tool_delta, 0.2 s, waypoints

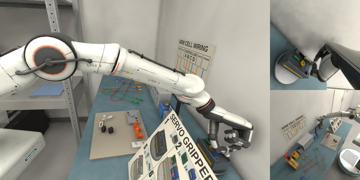R 364 413 341, 14 89 -44, 99 -12 8, 0, tips 25 51 154, 26 78 157, 9 64 89, -14 60 80, -31 59 73. Base. Camera 518, 2 44 90, 100 -4 0

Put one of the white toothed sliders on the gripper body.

R502499503t501505498i501495498m500500500r499500500l501500500 B500500500
